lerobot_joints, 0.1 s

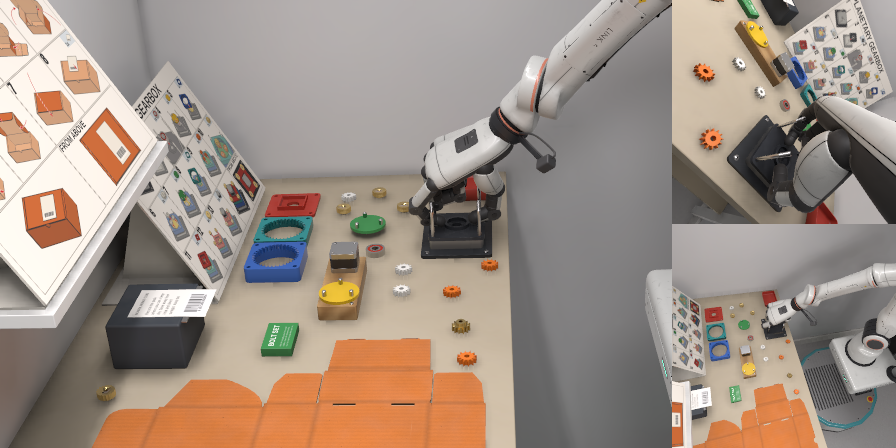R joints 37 -2 138 68 18 -122, 472 -247 829, 5 -31 -95, 99 13 1, 21, tips 24 38 155, 24 97 157, 9 64 88, -14 61 79, -31 60 72. Torso joints 405. Base. Camera 423 1433 1677, 13 -89 -44, -99 -11 -9
{"j1.pos": 37.2, "j2.pos": -2.4, "j3.pos": 138.5, "j4.pos": 68.3, "j5.pos": 17.6, "j6.pos": -122.2, "grip.pos": 15, "thumb_x.pos": 23.8, "thumb_y.pos": 38.3, "thumb_z.pos": 154.8, "index_x.pos": 24.1, "index_y.pos": 96.8, "index_z.pos": 156.5, "middle_x.pos": 9.0, "middle_y.pos": 64.0, "middle_z.pos": 88.5, "ring_x.pos": -14.1, "ring_y.pos": 61.4, "ring_z.pos": 79.2, "little_x.pos": -31.3, "little_y.pos": 59.8, "little_z.pos": 72.0, "t1.pos": 405.3, "forward.pos": 0.0, "left.pos": 0.0, "turn_left.pos": 0.0}

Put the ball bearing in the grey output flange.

{"j1.pos": 37.2, "j2.pos": -2.4, "j3.pos": 138.4, "j4.pos": 68.3, "j5.pos": 17.6, "j6.pos": -122.2, "grip.pos": 19, "thumb_x.pos": 22.8, "thumb_y.pos": 32.3, "thumb_z.pos": 154.8, "index_x.pos": 23.1, "index_y.pos": 100.8, "index_z.pos": 156.5, "middle_x.pos": 9.0, "middle_y.pos": 63.0, "middle_z.pos": 95.5, "ring_x.pos": -14.1, "ring_y.pos": 60.4, "ring_z.pos": 81.2, "little_x.pos": -31.3, "little_y.pos": 58.8, "little_z.pos": 74.0, "t1.pos": 405.3, "forward.pos": 0.0, "left.pos": 0.0, "turn_left.pos": 0.0}
